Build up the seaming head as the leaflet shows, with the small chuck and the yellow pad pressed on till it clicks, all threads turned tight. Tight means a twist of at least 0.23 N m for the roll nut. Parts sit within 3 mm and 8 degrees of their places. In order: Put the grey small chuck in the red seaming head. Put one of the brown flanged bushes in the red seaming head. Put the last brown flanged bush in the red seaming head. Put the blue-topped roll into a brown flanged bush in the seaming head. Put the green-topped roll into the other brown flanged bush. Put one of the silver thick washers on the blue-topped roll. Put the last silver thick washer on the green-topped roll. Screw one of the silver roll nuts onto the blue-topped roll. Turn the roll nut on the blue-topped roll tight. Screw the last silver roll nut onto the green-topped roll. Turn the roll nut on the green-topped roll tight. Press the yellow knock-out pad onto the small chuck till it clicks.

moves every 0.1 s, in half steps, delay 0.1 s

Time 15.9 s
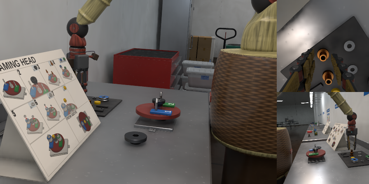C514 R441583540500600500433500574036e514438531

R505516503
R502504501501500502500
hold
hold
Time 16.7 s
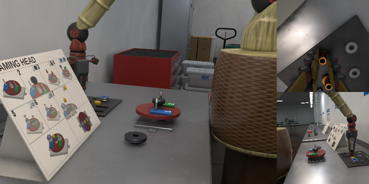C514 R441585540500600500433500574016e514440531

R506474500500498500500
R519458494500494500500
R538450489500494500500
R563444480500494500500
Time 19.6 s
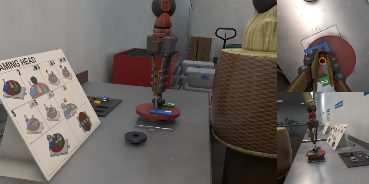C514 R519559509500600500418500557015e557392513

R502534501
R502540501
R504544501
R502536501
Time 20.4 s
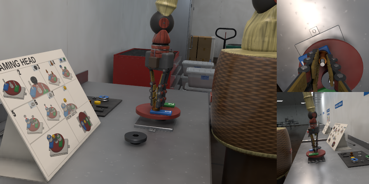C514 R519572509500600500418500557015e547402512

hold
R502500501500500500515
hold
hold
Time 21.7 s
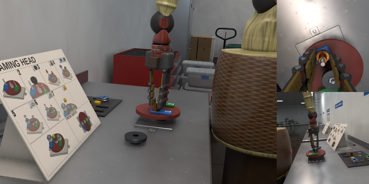C514 R519571509500600500418500557031e549400512

R499444504500498500500
R492450509
R476466519500496500506
R451480533500494500500
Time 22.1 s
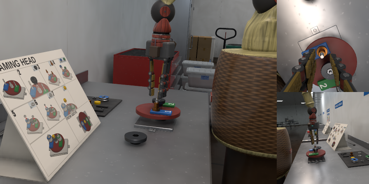C514 R518561510500600500417500556031e555394514

R428494546500492500500
R414506554500492500500
R409514558502492499500
R409518560502490499500
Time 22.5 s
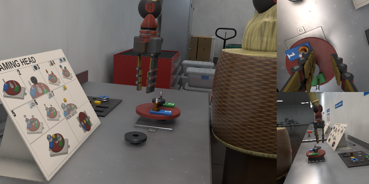C514 R503561519500600500414500551036e547398520

R409520560501490502500
R411522559501492502500
R411524559501492502500
R409526558501492502500
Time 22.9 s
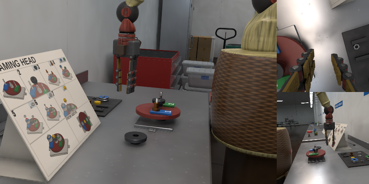C514 R484566531501600500411501546037e536408527

R411528557501492502500
R411528557503492503500
R416526556503492503500
R423522550501492504500
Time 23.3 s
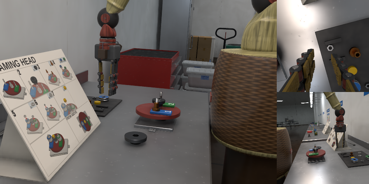C514 R466572543501600500409501541037e527420533

R435518542501492502500
R449514534501492502500
R464510525501492502500
R478504517
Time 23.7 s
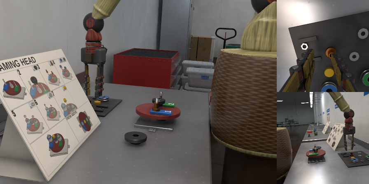C514 R453576551501600500407501536037e521428537

R488500510501496502500
hold
hold
hold
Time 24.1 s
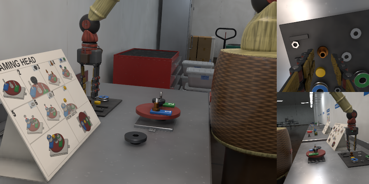C514 R451577553501600500406500533037e520430538

R502508499
R502518499
R504530501
R502532501501500502472
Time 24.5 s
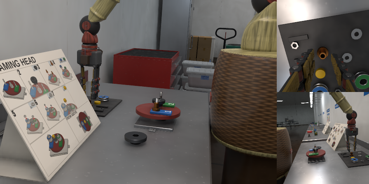C514 R450580553500600500406500533037e519432538

R504528501
R502516499
R502504501
hold
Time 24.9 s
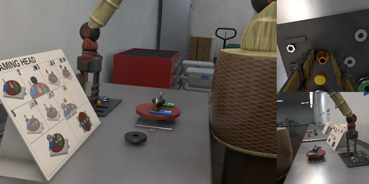C514 R450585553500600500406500533037e518435538

hold
hold
hold
hold
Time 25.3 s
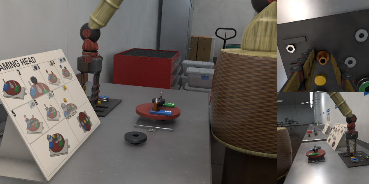C514 R451585553500600500406500533031e518435538

hold
hold
hold
R502486501500498500500
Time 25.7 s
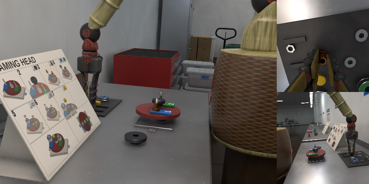C514 R451586553500600500406500533016e518435538

R506474500500496500500
R522456496500492500500
R543446491500490500500
R569438486500490500500
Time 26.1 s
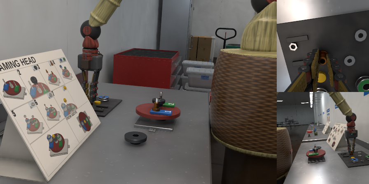C514 R453580552500600501404499530015e522428537

R591440484499490498500
R603444480499490498500
R606450479499490498500
R608456479499490498500
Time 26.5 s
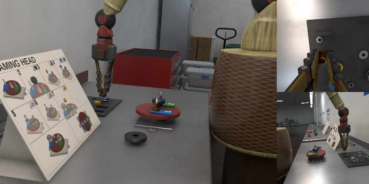C514 R471569548499600501403499523015e533412535

R608460479499490498500
R610462478499490496500
R612464478499490496500
R613468480499490498500
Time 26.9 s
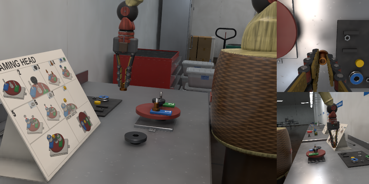C514 R492561543499600501401499516015e547400532

R613472480499488498500
R605476480499488498500
R594482481499490498500
R577490486499490498500
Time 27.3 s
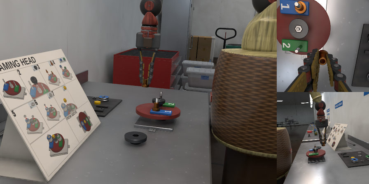C514 R514557538499600501400499508015e559392529

R561498488499490498500
R540504495499492498500
R522506498499494498500
R508504500
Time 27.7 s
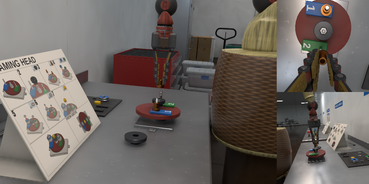C514 R524557535500600501400500502015e562390528

R504500501
hold
hold
R502504501
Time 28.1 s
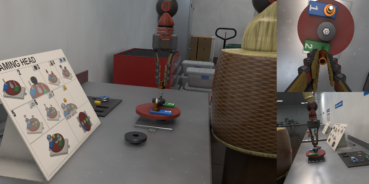C514 R525557535500600500400500501015e562390528

R502514499
R502522499
R501524502
R502532501
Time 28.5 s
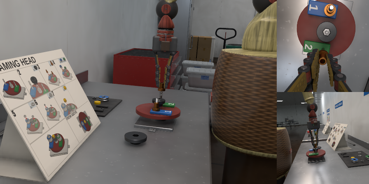C514 R525561535501600500400501501015e558394529

R502540501
R502542501
R502538501
R502524501
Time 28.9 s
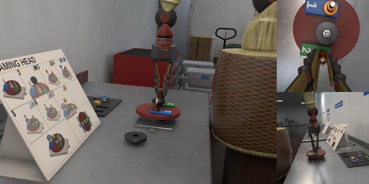C514 R525569535501600500400501501015e552400530

R502514501
hold
hold
hold
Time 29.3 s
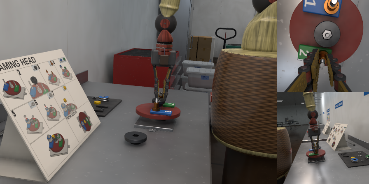C514 R525572535500600500400500501015e550402530

R502498501500500500515
hold
hold
hold
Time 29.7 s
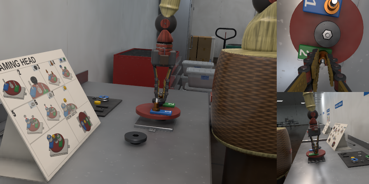C514 R525572535500600500400500501017e550402530

hold
hold
R502496501
R502486501
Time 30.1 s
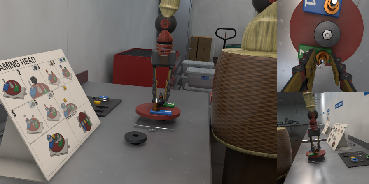C514 R525573535500600500400500501031e550402530

R502472501
R502452501
R501436504500500500536
R489436512
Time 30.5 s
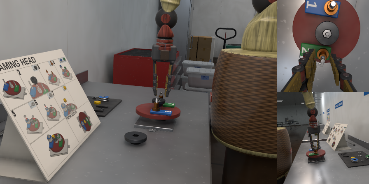C514 R525564535500600501400500501031e556395529

R475448522500502500500
R449470538498504501500
R428488552500506500500
R412506563500506500500
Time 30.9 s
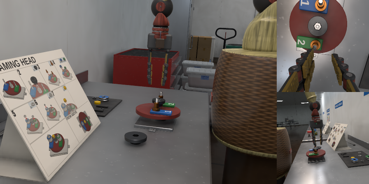C514 R515558542500600500400500504047e557393532

R409516566500506500500
R409524566500506500500
R410530564501506502500
R410534564502508501500
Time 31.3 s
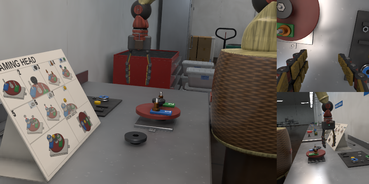C514 R497563555501600499400501508066e546402540

R410536564
R410540564501506502500
R414542563501506504500
R421540557501508504500
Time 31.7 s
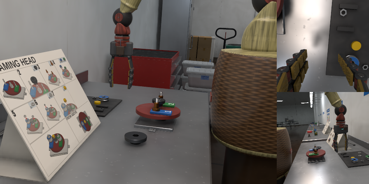C514 R478571568501600499401501512066e535416548

R430536552
R441530542501506502500
R455524532502506501500
R470516519502506501500
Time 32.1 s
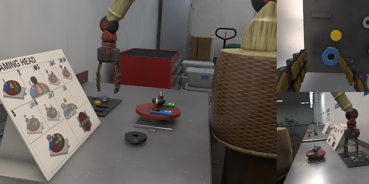C514 R466578577501600499401501516066e527427553

R482510511
R493502504501502502500
R501498502501502502500
R502496499
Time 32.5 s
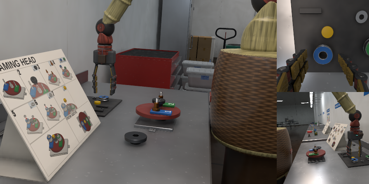C514 R463580579501600500402500518066e526430554

hold
Re488502501
hold
hold
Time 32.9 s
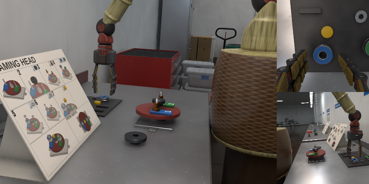C514 R463580579500600500402500519066e526429554

hold
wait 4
R502504499
R502512499
R504522499
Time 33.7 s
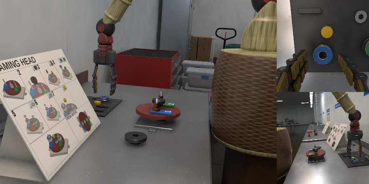C514 R463581579500600500402500519066e525430554

R502524499500500500470
R502518499
R502510499
hold
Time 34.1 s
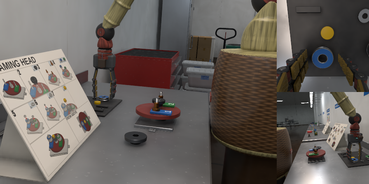C514 R463586579500600500402500519065e524434554

hold
hold
hold
hold
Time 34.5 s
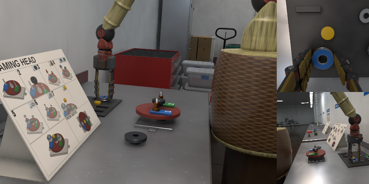C514 R463586579500600500402500519047e524434554

hold
hold
R502486499
R503472497
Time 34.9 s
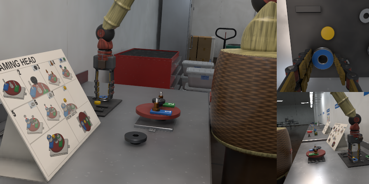C514 R463586579500600500402500519046e524434554

R509456489
R522448477
R540442453
R555440432500502500500
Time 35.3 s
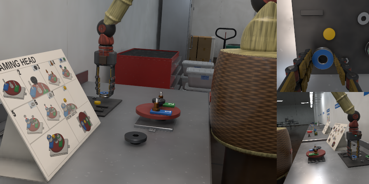C514 R466578576500600500402500519046e528424551

R566446418
R572452412
R574458410498502499500
R574462410
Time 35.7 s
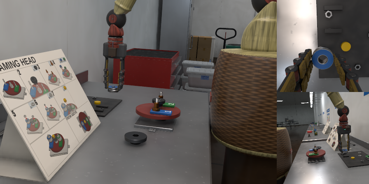C514 R479569559499600501402499520046e537410540

R576466411498502499500
R576468411499502498500
R576468409
R576470409499502498500
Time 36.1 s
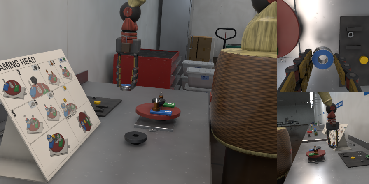C514 R493562541499600501402499522046e546400530

R577474409498502499500
R577478409
R571480415498502499500
R565486423
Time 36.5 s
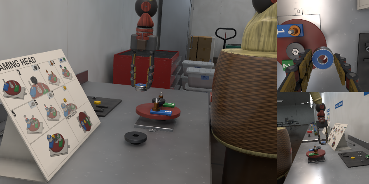C514 R508558522499600501403499523046e555393519

R555494438498502499500
R542498452498502499500
R526502469
R516506483
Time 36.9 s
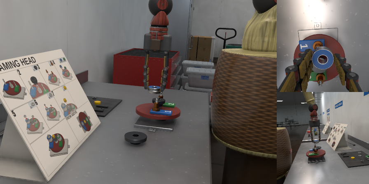C514 R518557510500600501403500524046e559391513

hold
R504500499
hold
hold
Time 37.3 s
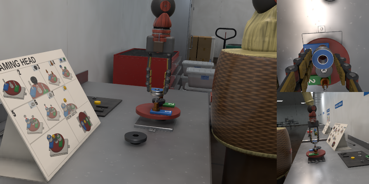C514 R519559509500600500403500524046e558392512

R502502501
R503510503
R503516503500502500500
R503518503
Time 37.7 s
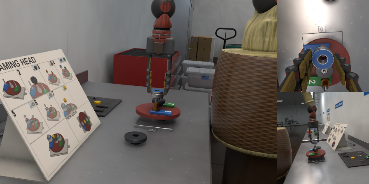C514 R519560509500600500403500524046e556394512

R502526501
R502532501
R502532501
R502528501
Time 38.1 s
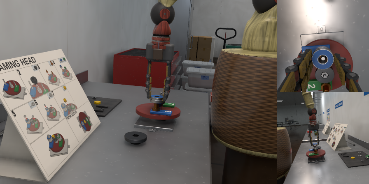C514 R519567509500600500403500525046e551399512

R502520501
R502510501
hold
hold
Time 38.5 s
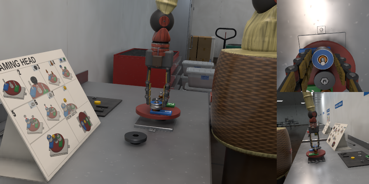C514 R519571509500600500403500525046e549401512

R502502501500500500514
hold
hold
hold
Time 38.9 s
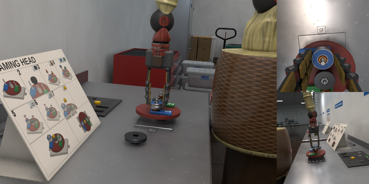C514 R519571509500600500403500525046e549401512

hold
hold
hold
hold
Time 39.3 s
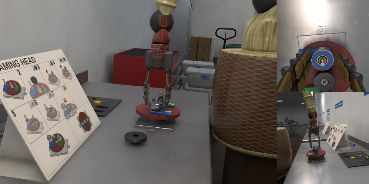C514 R519571509500600500403500525060e548401512

R505490503
R502480501
R501464502
R501448502
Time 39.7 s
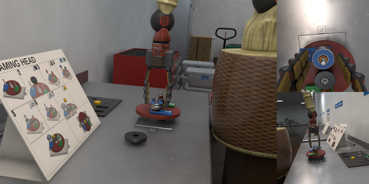C514 R519569509500600500403500525060e551399512

R495442510500500500506
R479448521
R457462538
R433478555500500500500
